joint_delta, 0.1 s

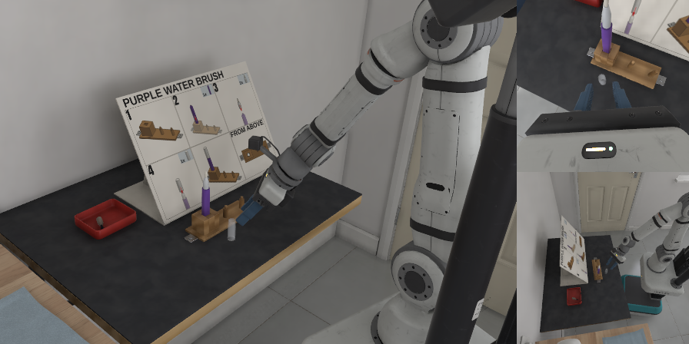R joints -7 3 143 78 20 72, 448 127 72, 42 40 -82, 69 -72 0, 36. Torso joints 424. Camera -350 674 709, 71 -51 -48, -56 -83 5

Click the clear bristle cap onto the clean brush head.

R484539494603488405496
